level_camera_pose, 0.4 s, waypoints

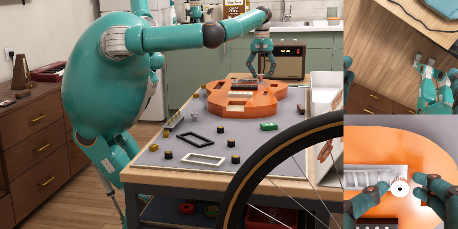R 348 375 1754, 0 100 0, 98 0 -22, 33, tips 0 -26 145, 12 24 147, -12 24 146. L 112 269 2228, 0 100 0, 22 0 -98, 126, tips 0 75 145, 12 -74 147, -12 -74 147. Base. Camera 1324, -1 29 96, 100 4 0
R587594688500600500598500478033t500500500i500500500m500500500 L528567807500600500522500402126t500500500i500500500m500500500 B500500500

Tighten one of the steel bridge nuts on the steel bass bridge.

R587594688500600500573500568032m500501500
